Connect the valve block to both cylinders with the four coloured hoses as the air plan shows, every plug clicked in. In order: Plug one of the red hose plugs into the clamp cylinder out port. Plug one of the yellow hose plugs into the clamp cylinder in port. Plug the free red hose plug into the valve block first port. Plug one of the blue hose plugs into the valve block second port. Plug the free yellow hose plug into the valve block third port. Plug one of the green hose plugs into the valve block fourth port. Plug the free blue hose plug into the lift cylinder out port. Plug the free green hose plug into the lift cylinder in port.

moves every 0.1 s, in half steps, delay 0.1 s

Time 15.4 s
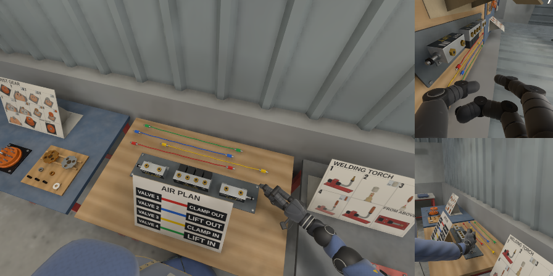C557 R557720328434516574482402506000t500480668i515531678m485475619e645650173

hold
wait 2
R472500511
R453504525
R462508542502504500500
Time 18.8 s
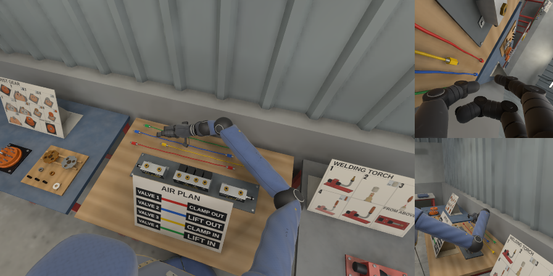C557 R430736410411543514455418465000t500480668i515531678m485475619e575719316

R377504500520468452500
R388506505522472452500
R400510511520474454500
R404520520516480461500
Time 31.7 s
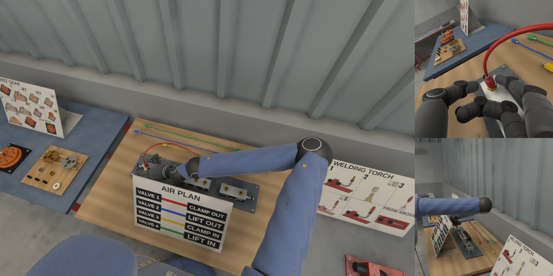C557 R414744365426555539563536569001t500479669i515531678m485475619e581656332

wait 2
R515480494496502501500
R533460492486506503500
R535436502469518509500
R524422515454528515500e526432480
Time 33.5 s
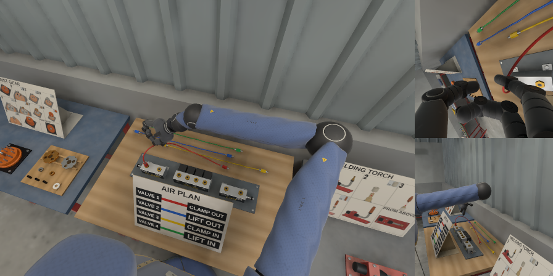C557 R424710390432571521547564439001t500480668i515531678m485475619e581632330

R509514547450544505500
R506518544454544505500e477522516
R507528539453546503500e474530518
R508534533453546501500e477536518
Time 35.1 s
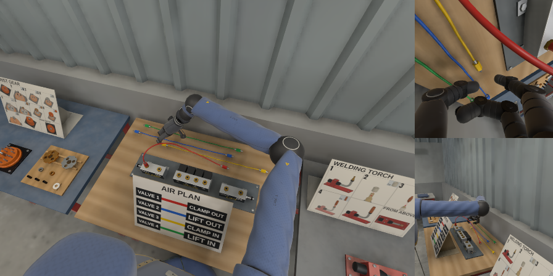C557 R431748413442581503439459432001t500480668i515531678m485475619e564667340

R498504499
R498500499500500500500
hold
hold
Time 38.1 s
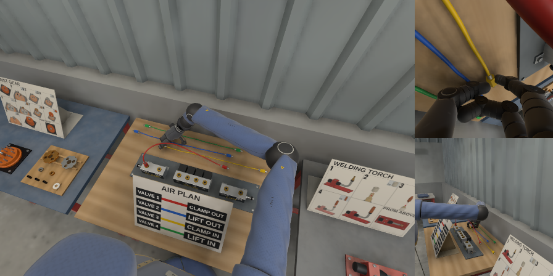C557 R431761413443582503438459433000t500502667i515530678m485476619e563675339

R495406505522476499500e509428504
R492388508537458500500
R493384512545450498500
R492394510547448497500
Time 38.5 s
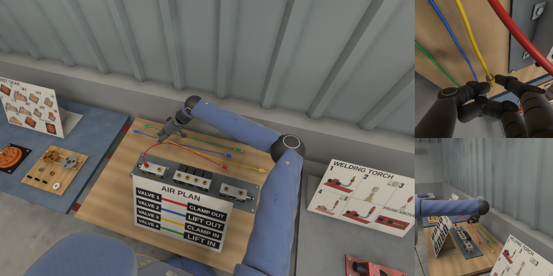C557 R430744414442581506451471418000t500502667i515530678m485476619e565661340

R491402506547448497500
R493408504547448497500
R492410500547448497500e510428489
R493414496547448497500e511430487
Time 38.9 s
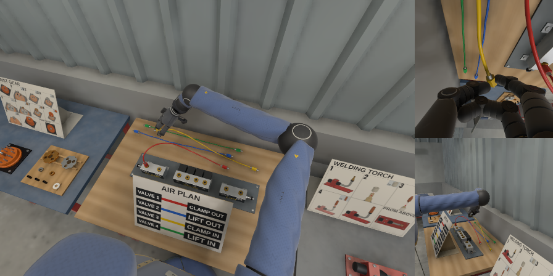C557 R429723416440579512486504401000t500502667i515530678m485476620e567644339

R492418485547448497500e518432481
R495422477548450495500e522440479
R498426464548450495500e531444472
R499434453548450495500e536448469
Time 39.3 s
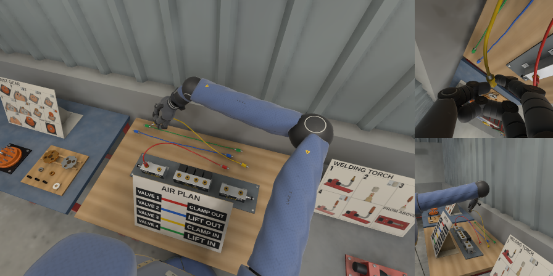C557 R428706413437576516523538411000t500502667i515531678m485476620e571628335

R503448442548450495500e543456465
R503458432548450495500
R505472423548452495500
R503482417550452495500
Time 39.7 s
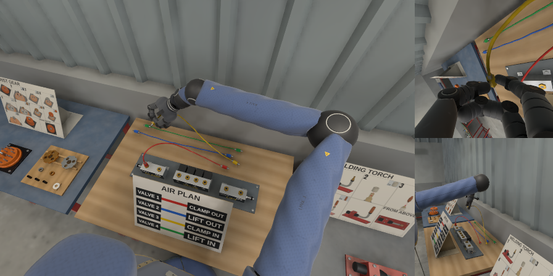C557 R429694402434572520553564444000t500502667i515531678m485476620e579617327

R504494413550452495500
R506502412550452495500e549496464
R506514410550452495500e548504466
R505530408552452494500e548512468
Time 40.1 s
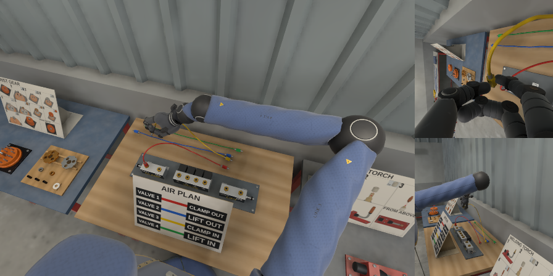C557 R430692384430567523567573492000t500502667i515531678m485476620e589614320

R505554417554454494500
R503576432554456494500
R500598449554458494500
R497614460552460494500e524596507
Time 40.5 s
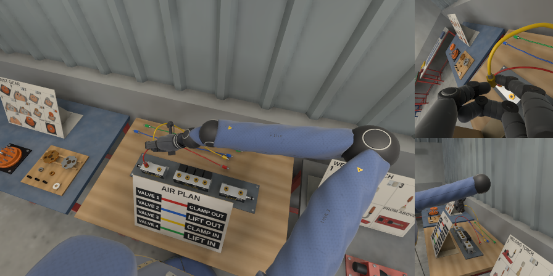C557 R432703367425562524565563542000t500502667i515531678m485476620e597619315

R498616472544466496500e514598509
R497606478532476497500e510590508
R497580486518488498500e507572504
R496554493e503552503
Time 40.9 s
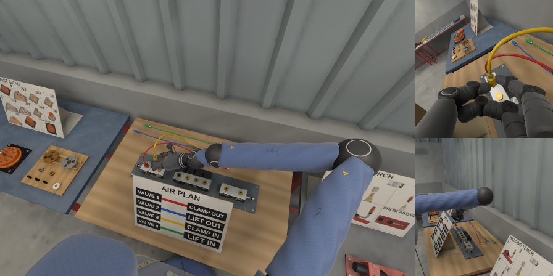C557 R432727360421556524553542574000t500502667i515531678m485476620e599638318

R498528499e506530499
R498512500500500500500e505514497
Re503508497
R498498500
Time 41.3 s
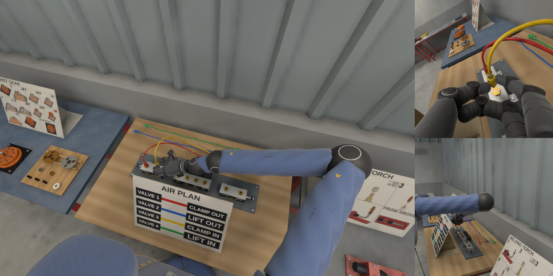C557 R432735360421556524551540576000t500502667i515531678m485476620e599646318

hold
hold
hold
hold
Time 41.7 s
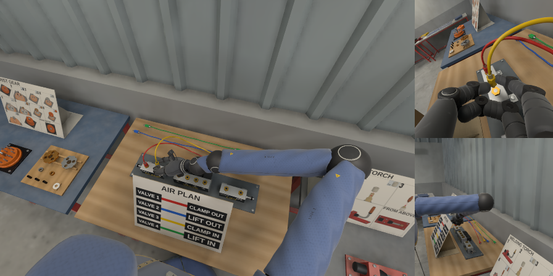C557 R432735360421556524551540576000t500502667i515531678m485476620e599646318

hold
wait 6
R499506494508500498500
R498514492514500497500
R498518490516500498500
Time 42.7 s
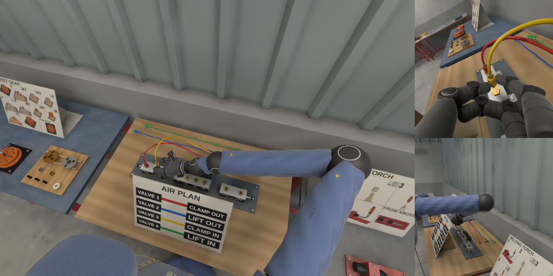C557 R432736359421556526552537577000t500502667i515531678m485476620e599646318

R498518492514500499500
R499518494510500498500
R497516497e500512500
R496512499e500510502
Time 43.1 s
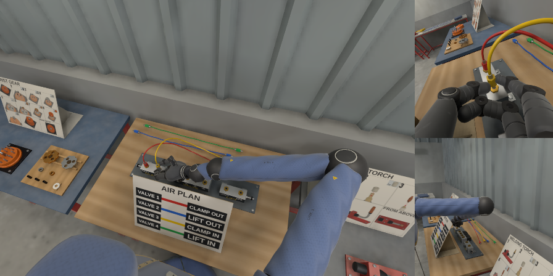C557 R432740358422554531552530580000t500502667i515531678m485476620e600651318

R496510499e502512500
R498508499e502508500
R499510496
hold
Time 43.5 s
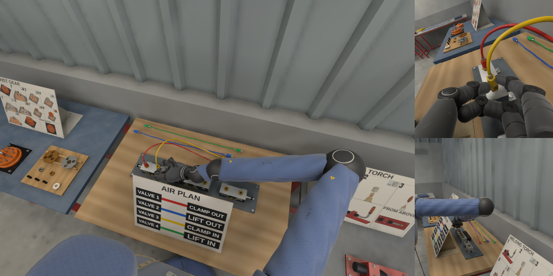C557 R432742359422554531552530580000t500502667i515531678m485476620e599653319

hold
R498502499
hold
hold
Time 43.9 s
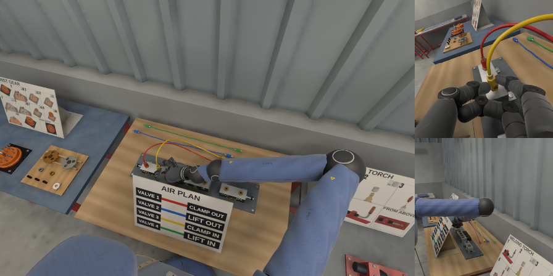C557 R432743359422554531552529580000t500502667i515531678m485476620e600653319

hold
R498508499
R496514499
R496518501
R496516501
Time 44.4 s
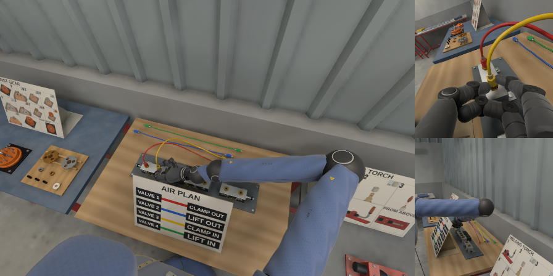C557 R432744359422554531552529580000t500502667i515531678m485476620e599654319

R496518499
R496520499
R496520499
R496516499
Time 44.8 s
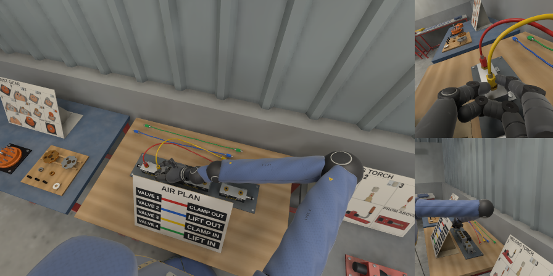C557 R432745359422554532552529580000t500502667i515531678m485476620e599656319

R496514499
hold
hold
R496506499
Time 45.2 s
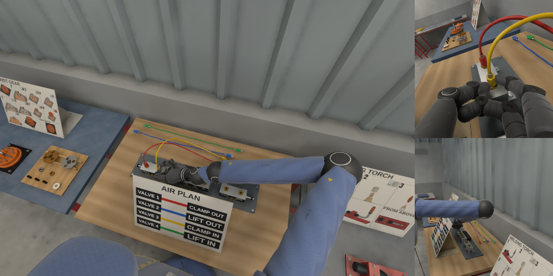C557 R432746359422553532552529581000t500502667i515530678m485476620e599657319

R498500499
R498496499
R498494499
hold
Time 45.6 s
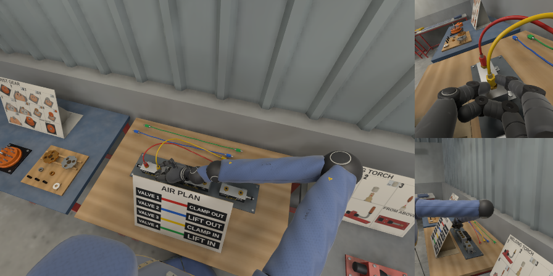C557 R432746359422554531552529580000t500502667i515530678m485476620e599656319

R496494499498500500500
hold
R498496499
Rt500495503i500499500
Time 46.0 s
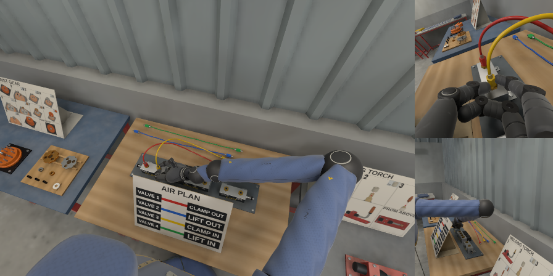C557 R432745359422554531552530580000t500502667i515531678m485476620e599656319

Rt500481507i500501500
Rt500487502
Rt500489500
Rt500488500i500498500
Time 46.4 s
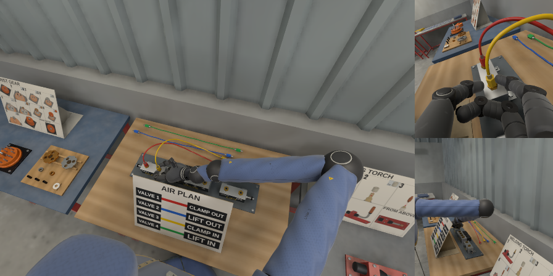C557 R432745359422554531552530580000t500488671i515532678m485475619e599655319

Rt500486502i500496500
Rt500489502i500495500
Rt500495501i500494500
Ri500494499
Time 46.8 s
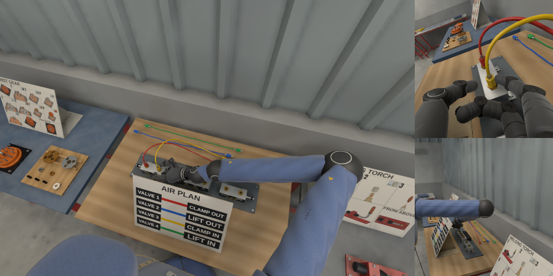C557 R432745359422554531552530580005t500475672i515531679m485475619e599655319

hold
Ri500495498
Ri500495497
Ri500496497
R499496496i500497497
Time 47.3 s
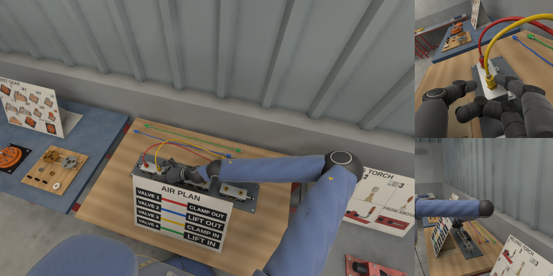C557 R432745359422554531552530580005t500475672i515530678m485475619e599655319

R518486496499500496500i500497499
R542474494496502493500i500498500
R567470499491508479500t500501500i500500502e534448468
R585474503484512467500t500503498i500502502e521432475
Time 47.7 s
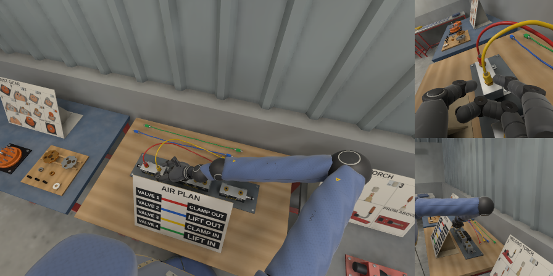C557 R438742358424558530554530579004t500475672i515528676m485475619e602651316

R589478510480514457500t500504497i500502501
R585482513476514450500
R580490516473516447500t500502498
R580492518472518441500t500501499
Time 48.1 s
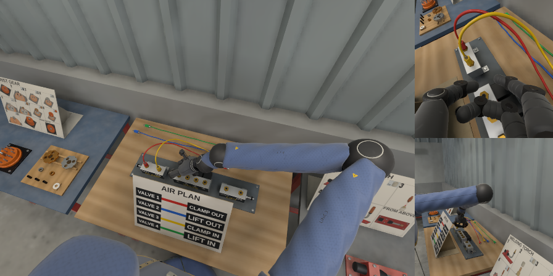C557 R458739360448581527569521569001t500479670i515530678m485475619e602631314

R583494520471520437500e375368547
R581494520471520437500e359382549
R577496521471522437500
R579498523470522435500
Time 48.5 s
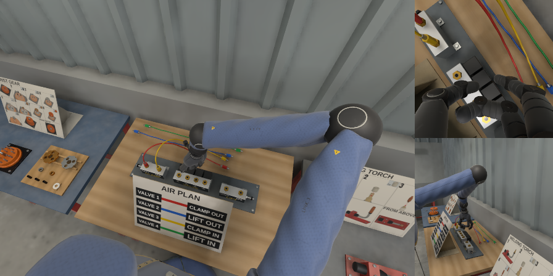C557 R477739364489599513583502556000t500480669i515530678m485475619e580605322

R582500524470520435500
R590506524469520435500
R594514523471520439500e336502553
R592524524475518446500e333502543
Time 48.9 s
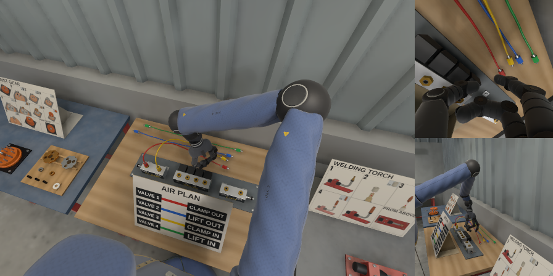C557 R496740369531594490586476545000t500480669i515530678m485475619e550595332

R583530522482512457500e363522538
R553532514490506474500
R526534504
R510524500
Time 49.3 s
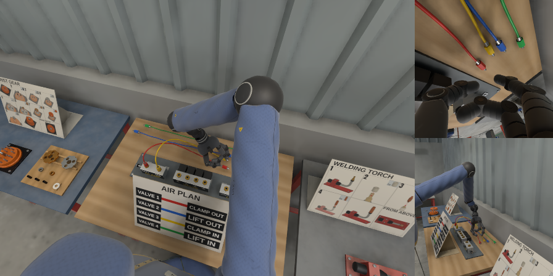C557 R511747373552582476582461542000t500480669i515530678m485475619e526598339

R504512499
R498504499
hold
hold
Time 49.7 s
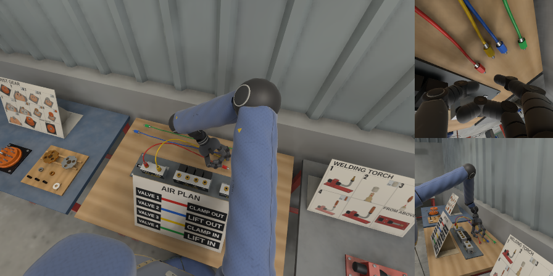C557 R513750373552582477581460542000t500480669i515530678m485475619e526601340

hold
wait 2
R500510498502498500500
R503522495
R505530495502496500500
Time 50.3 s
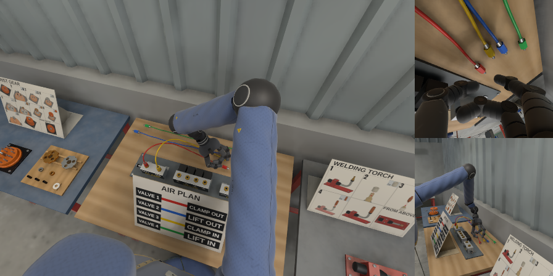C557 R513751373553582477581460542000t500480669i515530678m485475619e526602341

R503532497
R501534498
R501532498500498500500
R499524496
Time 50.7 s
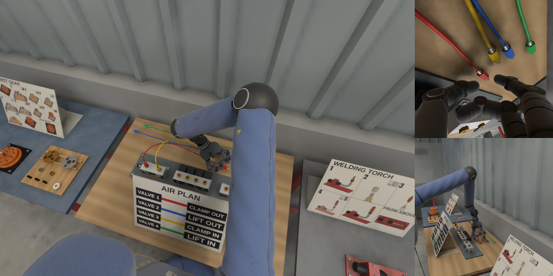C557 R514758372553582479580459544000t500480669i515530678m485475619e526607342

R497514497
R498504499
Rt500501499
Rt500501497
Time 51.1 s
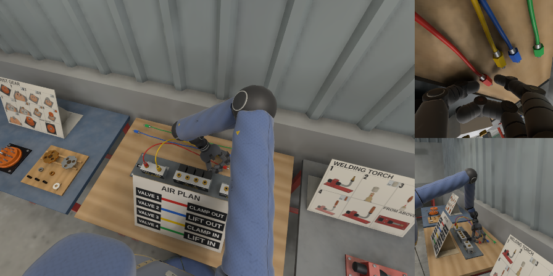C557 R514762372553582479580460544000t500480669i515530678m485475619e526610343

Rt500499497
Rt500512497i500489500
Rt500516497i500483495
Rt500515498i500483495
R498498499t500516496i500482493
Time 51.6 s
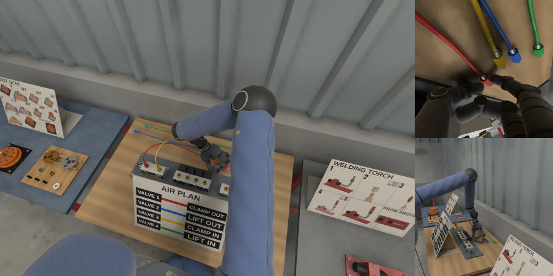C557 R514762372553582479580460544000t500490665i515522677m485475619e526610343

Rt500518493i500482493
Rt500520489
Rt500521489
Rt500520488
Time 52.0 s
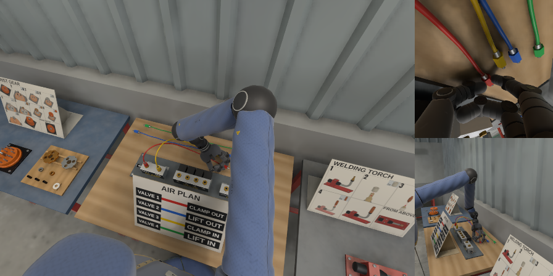C557 R514762372553582479580460544000t500495668i515524677m485475619e526610343

Rt500520488
Rt500520488
hold
hold
